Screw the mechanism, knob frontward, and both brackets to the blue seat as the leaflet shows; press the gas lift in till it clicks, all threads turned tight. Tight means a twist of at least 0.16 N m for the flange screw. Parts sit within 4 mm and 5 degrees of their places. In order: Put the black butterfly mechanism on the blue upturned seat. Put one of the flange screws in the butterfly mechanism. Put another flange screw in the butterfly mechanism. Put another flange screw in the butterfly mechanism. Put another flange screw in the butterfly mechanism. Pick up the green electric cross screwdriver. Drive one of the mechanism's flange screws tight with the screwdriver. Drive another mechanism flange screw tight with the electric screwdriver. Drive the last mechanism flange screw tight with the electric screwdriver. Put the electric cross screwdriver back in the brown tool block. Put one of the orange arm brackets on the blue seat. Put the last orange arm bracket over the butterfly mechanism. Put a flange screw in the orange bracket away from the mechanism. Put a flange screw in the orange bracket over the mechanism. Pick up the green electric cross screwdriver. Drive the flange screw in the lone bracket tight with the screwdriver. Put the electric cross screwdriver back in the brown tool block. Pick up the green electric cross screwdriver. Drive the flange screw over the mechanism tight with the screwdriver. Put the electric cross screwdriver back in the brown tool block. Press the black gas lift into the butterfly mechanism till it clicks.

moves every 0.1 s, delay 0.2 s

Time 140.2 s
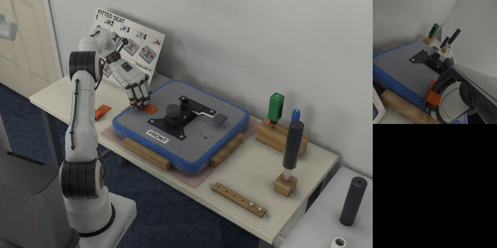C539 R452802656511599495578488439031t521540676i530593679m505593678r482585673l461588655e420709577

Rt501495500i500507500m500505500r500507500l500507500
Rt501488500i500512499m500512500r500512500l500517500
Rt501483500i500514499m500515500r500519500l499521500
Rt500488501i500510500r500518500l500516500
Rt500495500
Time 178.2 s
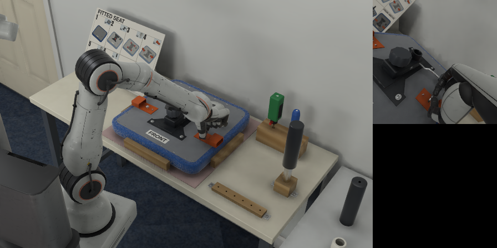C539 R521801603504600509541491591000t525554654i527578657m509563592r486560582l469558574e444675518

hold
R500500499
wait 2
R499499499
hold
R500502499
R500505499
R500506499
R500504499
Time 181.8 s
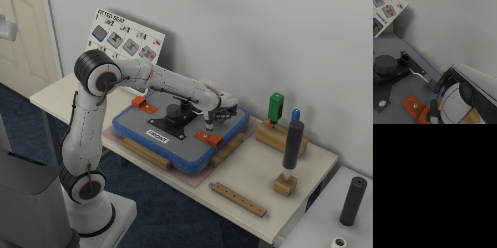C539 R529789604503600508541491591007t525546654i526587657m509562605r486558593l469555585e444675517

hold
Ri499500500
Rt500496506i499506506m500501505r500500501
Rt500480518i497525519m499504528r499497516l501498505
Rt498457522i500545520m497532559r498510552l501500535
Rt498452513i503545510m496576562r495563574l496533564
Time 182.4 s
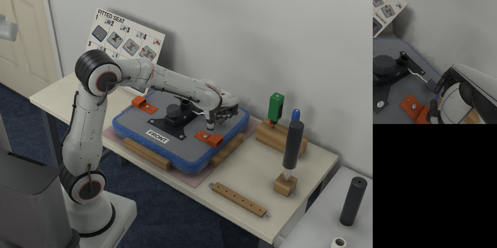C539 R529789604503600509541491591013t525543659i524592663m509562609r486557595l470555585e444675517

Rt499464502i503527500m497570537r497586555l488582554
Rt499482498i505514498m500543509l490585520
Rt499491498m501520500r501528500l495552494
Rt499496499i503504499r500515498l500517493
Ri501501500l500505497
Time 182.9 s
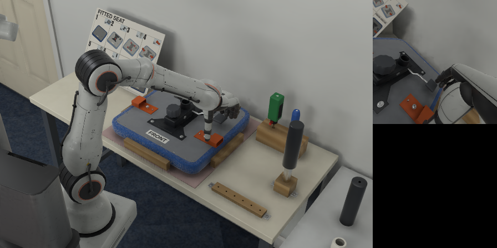C539 R529789604503600509541491591135t522487676i528647677m505640678r482638674l460637651e444675517

hold
R500498499t500502501i500493501m500498500r500498500l500499500
R503491500500501500500t500508501i500488501m500492500r500492500l500494503
R508482501500502500500t500512501i500488500m500488500r500488500l500493504
R513471503499502500500t500514501i500488500m500488500r500489500
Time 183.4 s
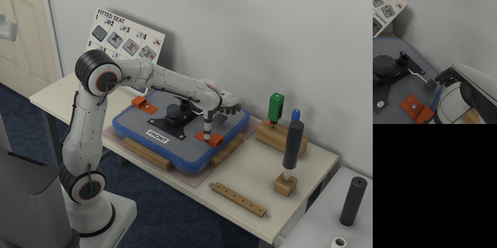C539 R529789604503600509541491591136t522485675i530643678m505647678r482648673l460645647e444675517

R517462503499503501500t500509501i500488500m500488500r500489500l501497502
R519455504499504501500i500487500m500488500r500489500l501494503
R521453504498504501500t499503498i500488500m500488500r500489500l501490504
R523454505498504501500t500509499i500488500m500488500r500488500l500490504
R527456505498504500500t500510500i500488500m500488500r500488500l500492502
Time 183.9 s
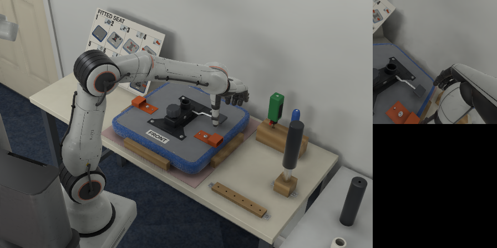C539 R538770606503600507547493588103t522500677i530622678m505626678r482628673l461635652e444675517

R534465507499504500500t500512500i500495500m500488500r500488500l500490501
R541474509499504500500t500512500i500495500m500495500r500495500l500488500
R547487510499504501500t500511500m500495500r500495500l500489500
R550496510499504500500t500503500i500499500m500499500r500496500l500496500
R552502509499504500500t500502500i500497500m500497500l500497500
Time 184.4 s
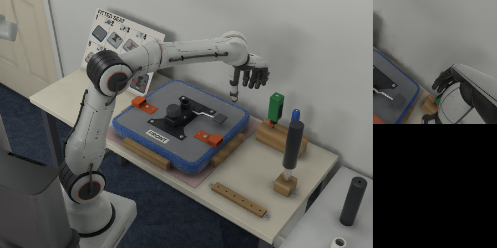C539 R557751610501600503553497585070t521518677i530608678m506610678r482612673l461616655e457680524

R550505510499504500500i500499500l500499500
R545512509499504499500t500505500i501500500m500499500l500498500
R540519508500503499500t500503500i500501500
R525530505501502499500t500506500i500498500m500498500
R510538502t500501500i499500500m500499500
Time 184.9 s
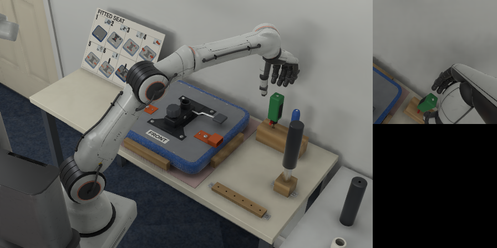C539 R583755616499600499560501580062t522523677i530607678m506607678r482608673l461611655e480699536

R500536501t500501500i500501500m500501500
R498531500m500501500
R498524500
R498517500500500499500
R499509500
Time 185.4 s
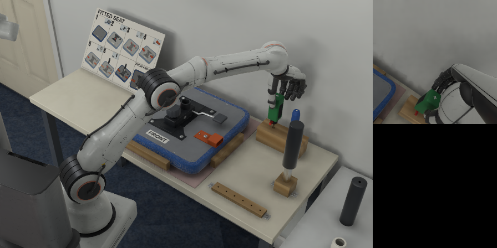C539 R588774617499600500561500580060t522526677i530607678m506607678r482608673l461611655e482701537

R499503500
hold
hold
hold
hold
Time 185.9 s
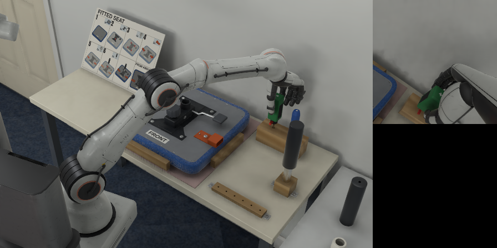C539 R588777617500600500561500580060t522526677i530607678m506607678r482608673l461611655e482702537

R498498499
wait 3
Rt500505500i500495500m500495500r500495500l500496500
hold
Rt500505500i500495500m500495500r500495500l500496500
Rt500504500i500495500m500495500r500495500l500496500
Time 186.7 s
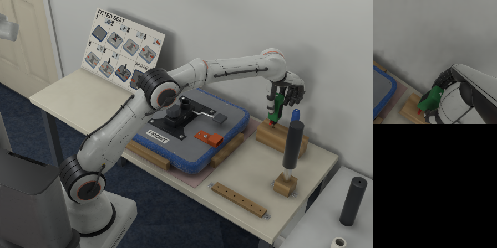C539 R587777617500600500561500580051t522530677i530602678m506603678r482604673l461607655e482701537

Rt500504500i500495500m500495500r500495500l500496500
Rt499504500i500495500m500495500r500495500l500495500
Rt499504500i500495500m500495500r500495500l500495500
Rt500505500i500495500m500495500r500495500l500495500
Rt500500499i500500499m500499500r500494500l500495500
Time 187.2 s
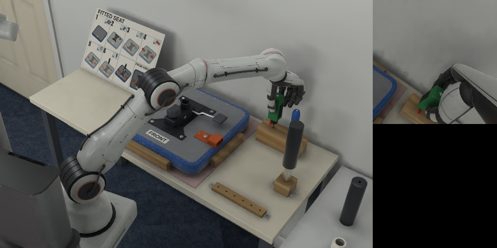C539 R587777617500600500561500580040t521535677i530596678m506596678r482596673l461601655e482701537

Rt501512497i500495498m500498499l500494500
Rt502526493i499488497m500495498
Rt503536489i499482495m500491496
R498495499t503533490i499481495
R498489499i500480494m501489496r500499500l500499500
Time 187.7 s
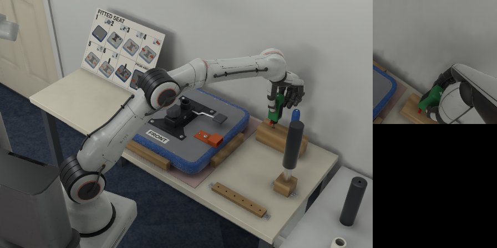C539 R587777617500600500561500580036t521539676i529596678m505596678r482590673l460593655e482701537

R498480499
R498472499
R499468499
R499467499
R498470499
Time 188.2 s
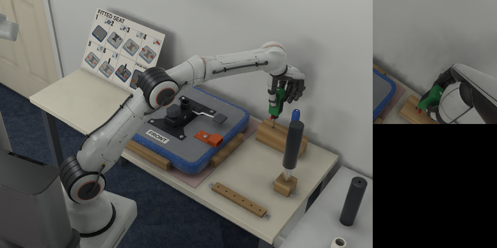C539 R587765617500600500561500580036t521538676i530596678m506595678r482590673l460593655e481700536

R498477499
R499485500
R499493500
hold
hold
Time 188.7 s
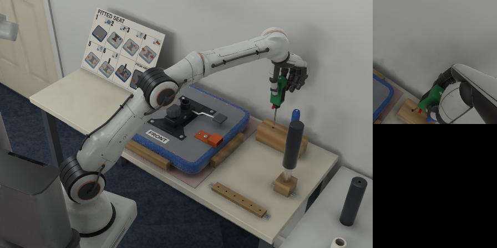C539 R587757617500600500561500580036t521538676i530596678m506595678r482590673l460593655e481701536

hold
R494491502
R487487507
R473489516
R462495524
R455497528
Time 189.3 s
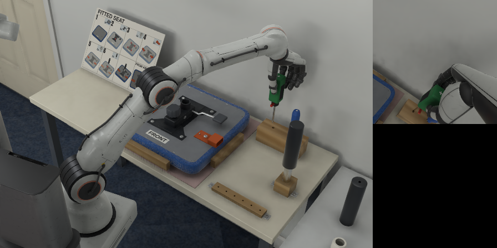C539 R582754620500600500561500580036t521538676i530596678m506595678r482590673l460593655e477697537

R454497529
R453498529
R452498529501500501500
R451498527
R451497524
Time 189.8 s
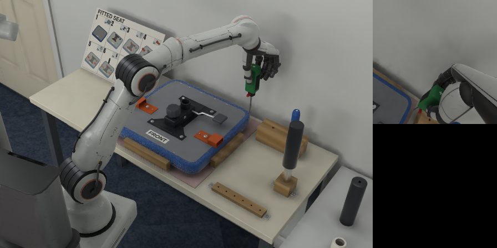C539 R557754636500600500561500579036t521538676i530596678m506596678r482590673l460593655e462688538

R448498521
R448498518
R448498515
R447497513
R446498511
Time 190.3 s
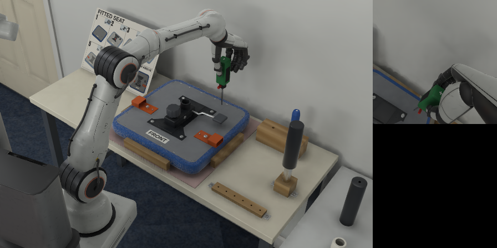C539 R532754646500600501561499579036t521538676i530596678m506596678r482590673l460593655e449681535

R446498509500500502500
R446498506
R445498503
R445498499500499501500
R445498497
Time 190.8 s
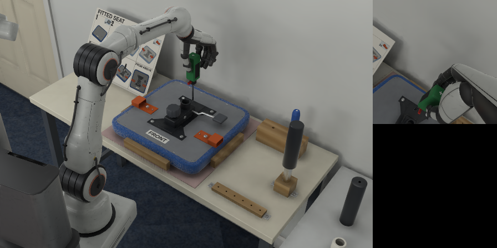C539 R502754651499600501561500579036t521538676i530596678m506596678r482590673l460593655e437676529

R445498496
R446498496
R449498496500500502500
R455499496
R470504497
